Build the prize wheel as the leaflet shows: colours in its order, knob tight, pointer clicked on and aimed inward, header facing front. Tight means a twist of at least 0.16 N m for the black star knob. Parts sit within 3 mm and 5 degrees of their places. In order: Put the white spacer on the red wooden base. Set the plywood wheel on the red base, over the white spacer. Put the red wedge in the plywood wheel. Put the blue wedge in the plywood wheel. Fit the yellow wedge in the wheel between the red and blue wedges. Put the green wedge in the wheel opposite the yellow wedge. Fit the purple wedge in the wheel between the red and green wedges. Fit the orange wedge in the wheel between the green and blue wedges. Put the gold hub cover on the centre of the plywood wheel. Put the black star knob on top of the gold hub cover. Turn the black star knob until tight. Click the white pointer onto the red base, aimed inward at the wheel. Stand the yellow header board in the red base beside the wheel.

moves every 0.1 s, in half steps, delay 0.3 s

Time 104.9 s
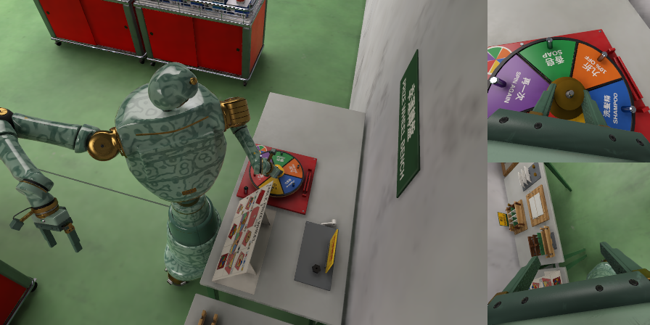C554 R373756346520584450411537526110e317705430 L557864500547575546570500428045e496791529

L502488499
L501470496
L504446492500502500486
L522420484503506497500
L539400473505508496500
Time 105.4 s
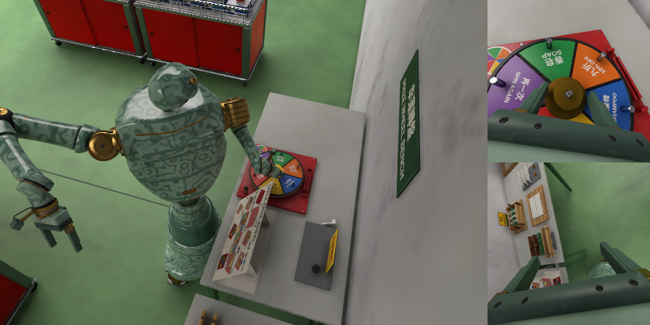C554 R373756346520584450411537526110e317705430 L557863499547575546570500428071e495791529

L557396456506514494500
L566404442507520491500
L569420426507522491500
L570432411507526491500e573540448
L566446400505528490500e580534446
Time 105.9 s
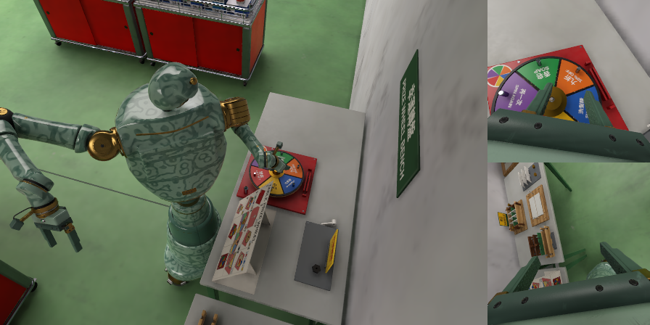C554 R373756346520584450411537526110e317705430 L565842493552573544565500424057e496792528

L562458390503530490500e583526442
L556470384504532492500e583518440
L550478378502536495500e583508442
L542490374501538496500e584498451
L534500371499542498500
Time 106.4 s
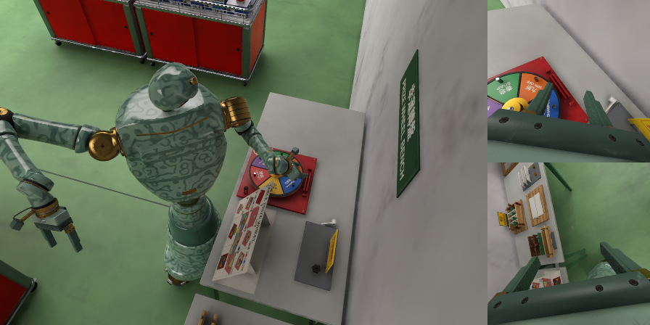C554 R373756346520584450411537526110e317705430 L582825469567566534545500411057e514802515

L529510368498546501500
L523518368499550503500
L515526369499556504500
L508536368499562509500
L500546370500566511500
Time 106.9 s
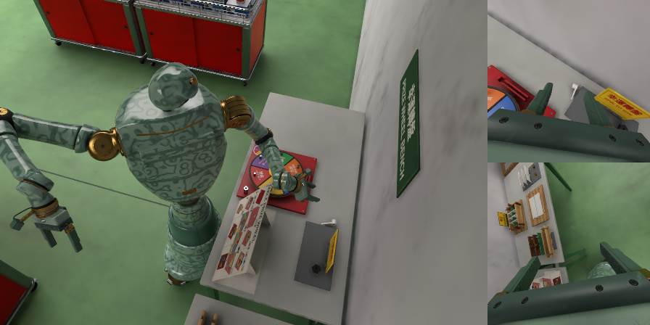C554 R373756346520584450411537526110e317705430 L593823435577564509511500401057e536801500

L493556375502570510500
L484568385504572511500
L479580395507572512500
L478588416507562512500
L479590437503546509500
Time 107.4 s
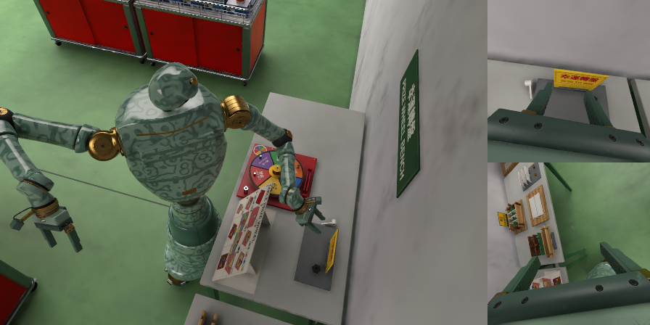C554 R373756346520584450411537526110e317705430 L595833401567568469457501410057e555791490

L483584459503530508500e486518456
L488568479501516504500
L490542491
hold
L496504501
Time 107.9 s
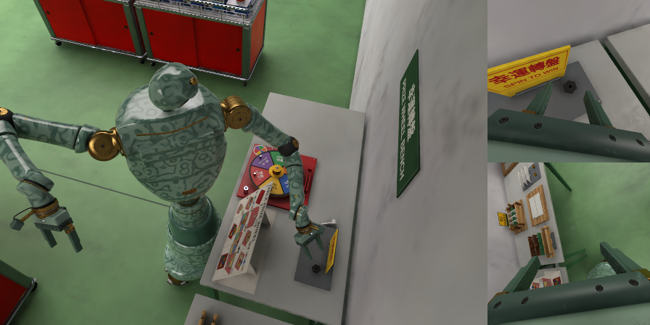C554 R373756346520584450411537526110e317705430 L592854380541575448421501439057e559789476

hold
L500504500
L504514492
L508528487501500502500
L512538481
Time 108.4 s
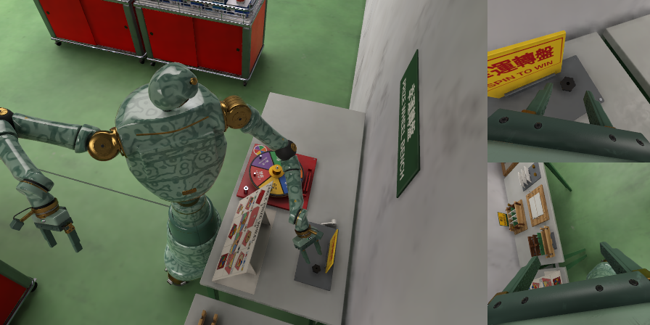C554 R373756346520584450411537526110e317705430 L590860379539575447419500441057e557791474

L515542477
L513540478
L513534483
L512526485
L509520488
